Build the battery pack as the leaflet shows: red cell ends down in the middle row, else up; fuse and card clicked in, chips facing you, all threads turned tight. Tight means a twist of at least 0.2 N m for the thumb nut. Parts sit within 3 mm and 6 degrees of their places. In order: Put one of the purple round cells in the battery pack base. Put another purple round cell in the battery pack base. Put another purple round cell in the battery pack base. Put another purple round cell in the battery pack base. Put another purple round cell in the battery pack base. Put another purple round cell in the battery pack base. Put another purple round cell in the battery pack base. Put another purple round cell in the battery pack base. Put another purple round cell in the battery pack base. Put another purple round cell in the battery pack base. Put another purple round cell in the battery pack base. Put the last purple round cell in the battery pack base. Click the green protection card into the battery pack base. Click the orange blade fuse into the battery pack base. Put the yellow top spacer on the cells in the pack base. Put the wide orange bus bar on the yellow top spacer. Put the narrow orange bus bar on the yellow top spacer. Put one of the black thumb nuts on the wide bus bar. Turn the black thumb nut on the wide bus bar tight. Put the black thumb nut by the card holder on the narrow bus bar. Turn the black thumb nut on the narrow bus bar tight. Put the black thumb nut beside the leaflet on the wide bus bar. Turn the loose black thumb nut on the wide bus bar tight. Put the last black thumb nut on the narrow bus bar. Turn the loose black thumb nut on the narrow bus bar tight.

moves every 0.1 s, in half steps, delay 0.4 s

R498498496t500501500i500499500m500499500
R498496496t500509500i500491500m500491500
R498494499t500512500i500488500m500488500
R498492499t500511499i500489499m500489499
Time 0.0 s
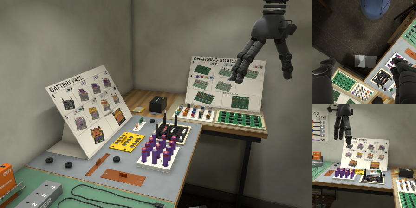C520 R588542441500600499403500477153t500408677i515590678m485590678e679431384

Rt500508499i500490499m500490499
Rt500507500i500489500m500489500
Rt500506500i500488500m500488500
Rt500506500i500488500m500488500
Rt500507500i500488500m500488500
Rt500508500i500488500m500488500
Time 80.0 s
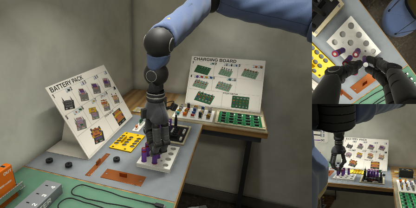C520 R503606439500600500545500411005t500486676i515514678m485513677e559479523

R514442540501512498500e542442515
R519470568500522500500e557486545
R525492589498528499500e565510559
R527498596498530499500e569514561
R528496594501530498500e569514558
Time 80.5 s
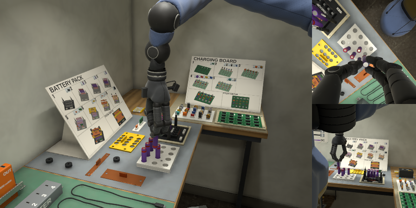C520 R504587442500600500542500409005t500486676i515514678m485513677e567462524

R529496590503528500500e567514551
R528496591503528500500e570516551
R527496593500530500500e572516547
R525496594500530500500
R527496596501530498500
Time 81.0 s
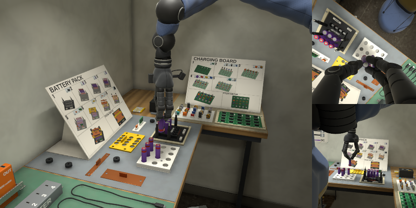C520 R511585466500600499518499402005t500486676i515514678m485513677e586464540

R528496594503530500500
R528496594503530500500e571518536
R528502586501528498500e561520530
R522508576501524498500e552522525
R515528557502518501500e533526517
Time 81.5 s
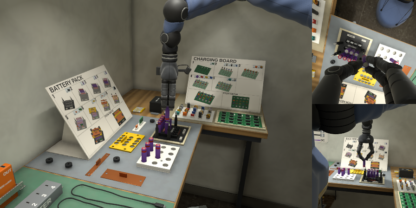C520 R518585492500600499490499400005t500486676i515514678m485513677e606469552

R508552530502510501500
R504560508
R503546500
R501522496
R503506497
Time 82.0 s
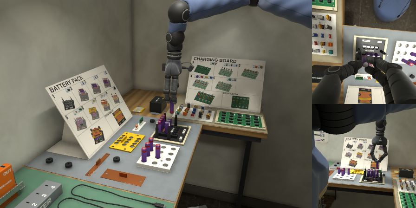C520 R523590512500600499469499405005t500486676i515514678m485513677e617475558

hold
hold
hold
hold
hold
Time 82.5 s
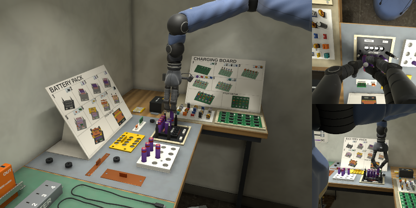C520 R523599513500600500469500405005t500486676i515514678m485513677e616478558

hold
R497506495497500500500
R494514492495500503500
R495518493495500503500
R499518494
R501516496e499504502
R501512496e497502500
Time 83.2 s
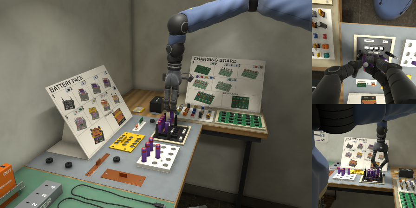C520 R523600512500600498469498405005t500486676i515514678m485513677e616480559

Rt500507497i500492497e497508500
R501500498
hold
hold
Rt500506498i500494498m500495499
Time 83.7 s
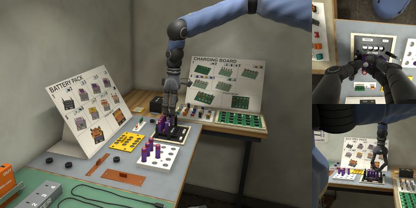C520 R522604512498600497469496405005t500486676i515514678m485513677e615481559

Rt500502499i500498499m500498499
Rt500499500i500501500m500501500
Rt500498500i500502500m500502500
Rt500497500i500503500m500504500
Rt500497500i500504500m500504500
